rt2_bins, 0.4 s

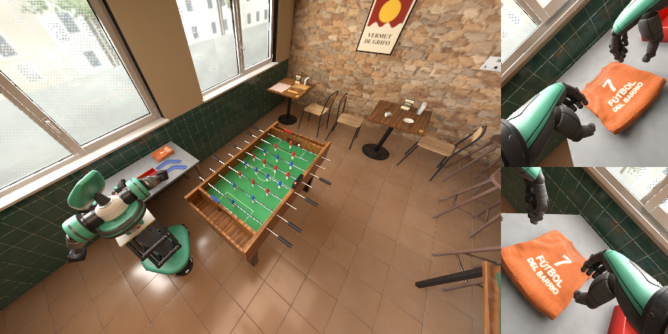R 455 -66 108, 12 8 -99, 91 39 15, 41, tips 15 19 124, 21 75 125, 4 75 125, -12 75 122, -27 77 109. L 417 114 122, 12 -7 -99, -96 24 -13, 41, tips 15 -19 124, 21 -75 125, 4 -75 125, -13 -75 122, -27 -77 109. Base. Camera -1169 -233 1436, 46 -48 -74, -77 -64 -6

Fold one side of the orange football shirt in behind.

0 184 125 128 117 139 184 145 128 128 128 128 128 128 128 128 128 128 128 128 128 128 128 146 155 133 139 140 114 147 128 128 128 128 128 128 128 128 128 128 128 128 128 128 128 128 128 128
